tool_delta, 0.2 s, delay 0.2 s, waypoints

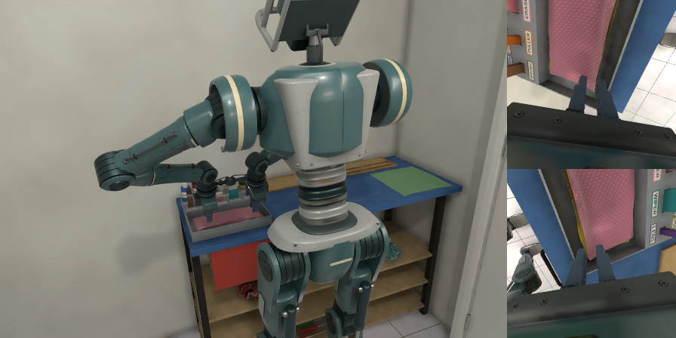R -37 607 1135, -11 94 32, -29 -34 90, 16. L -199 606 1081, -10 94 33, 29 34 -89, 16. Base. Camera 685, -2 37 93, 100 6 0

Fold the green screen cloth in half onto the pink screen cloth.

R493503499 L501499499500500500500 B500501500
